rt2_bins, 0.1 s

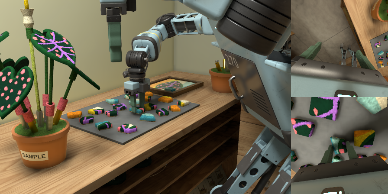R 407 -310 35, 0 0 -100, -74 -67 0, 40. L 512 305 373, -1 -1 -100, 0 -100 1, 110. Base. Camera 532 955 470, -12 -95 -29, -99 13 -2

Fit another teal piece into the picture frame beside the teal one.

0 128 128 133 128 128 128 185 128 128 128 128 128 128 0 128 128 128
